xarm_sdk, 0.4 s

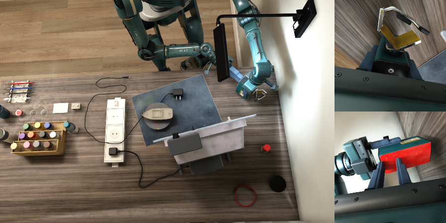R 516 108 870, 93 33 -14, -13 -5 -99, 25. L 579 130 839, -6 -2 -100, 30 -95 0, 50. Base. Camera 897 -371 2039, -32 8 -94, 45 89 -7
right.set_servo_cartesian([516.2, 107.9, 870.0, -98.0, -0.3, -70.4])
right.set_gripper_position(196)
left.set_servo_cartesian([579.0, 129.9, 839.5, 179.8, 3.6, 17.7])
left.set_gripper_position(385)
base.move(0.0, 0.0, 0.0)

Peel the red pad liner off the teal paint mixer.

right.set_servo_cartesian([519.0, 107.3, 865.4, -98.2, -0.3, -70.5])
right.set_gripper_position(197)
left.set_servo_cartesian([574.5, 125.3, 840.5, 179.7, 3.4, 17.2])
left.set_gripper_position(308)
